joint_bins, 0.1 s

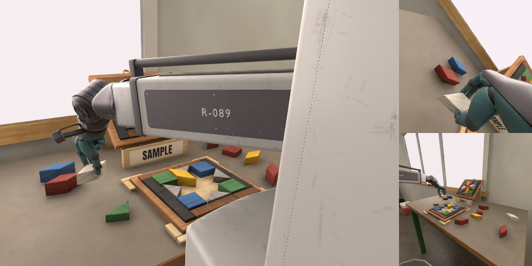R joints -32 81 38 -25 -49 23, 597 283 928, 7 -19 -98, 96 28 1, 33, tips 15 19 122, 24 67 123, 7 67 123, -7 29 65, -16 31 57. Torso joints 703. Base. Camera -146 326 1281, 85 -39 -34, -40 -91 5

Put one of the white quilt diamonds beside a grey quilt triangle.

127 128 128 127 126 131 52 128 128 128 128 128 128 128 128 128 128 128 128 128 128 128 128 128 128 128
